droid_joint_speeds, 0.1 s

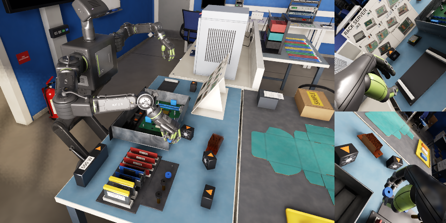R joints 82 58 -83 88 68 -57 29, 595 -325 102, 2 -1 -100, 99 10 2, 16, tips 15 30 124, 24 62 125, 6 60 125, -10 42 56, -22 42 51. L joints 90 105 -74 125 95 -65 6, 350 403 192, 0 -1 -100, -96 26 0, 23, tips 15 -28 124, 24 -66 126, 6 -66 125, -10 -40 66, -21 -40 59. Torso joints 418. Base. Camera 787 -1040 745, -23 80 -56, 95 30 3

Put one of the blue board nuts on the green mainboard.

[0.06, -0.08, 0.06, 0.57, -0.10, -0.33, 0.32, 0.99, 0.000, 0.000, 0.000, 0.000, 0.000, 0.000, 0.000, 0.000, 0.000, 0.000, 0.000, 0.000, 0.000, 0.000, 0.000, 0.02, -0.01, 0.04, -0.01, 0.02, -0.05, 0.00, 0.76, 0.000, 0.000, 0.000, 0.000, 0.000, 0.000, 0.000, 0.000, 0.000, 0.000, 0.000, 0.000, 0.000, 0.000, 0.000, -0.014, 0.000, 0.000, 0.00]
